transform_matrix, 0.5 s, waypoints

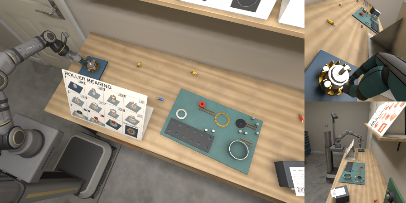R 566 -61 960, 17 -4 -98, -25 -97 0, 4, tips 14 26 105, 14 48 106, 5 38 54. Base. Camera 166 -696 1871, 32 18 -93, 36 -93 -5
matrix: 0.952 -0.254 0.169 0.566 -0.250 -0.967 -0.041 -0.061 0.174 -0.003 -0.985 0.960; gripper: 0.004; thumb: 0.014 0.026 0.105; index: 0.014 0.048 0.106; middle: 0.005 0.038 0.054
base: 0.000 0.000 0.000

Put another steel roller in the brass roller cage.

matrix: 0.955 -0.254 0.156 0.567 -0.252 -0.967 -0.027 -0.062 0.158 -0.013 -0.987 0.951; gripper: 0.000; thumb: 0.015 0.035 0.103; index: 0.015 0.041 0.103
